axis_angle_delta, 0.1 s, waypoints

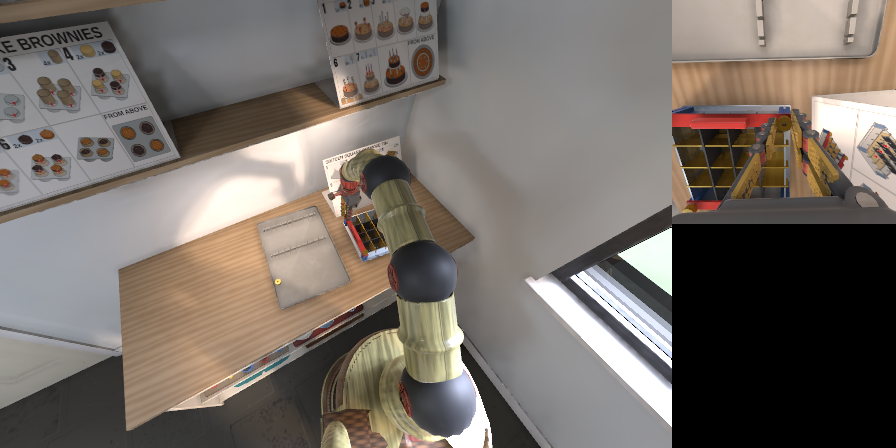R 752 63 905, -1 0 -100, 95 31 -1, 23. Base. Camera 53 185 1866, 56 -5 -83, -9 -100 0

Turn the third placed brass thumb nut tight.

position: 0.1 0.2 0.1; rotation: -0.01 -0.02 -1.00 17.9; gripper: 1.8
base: 0.0 0.0 0.0
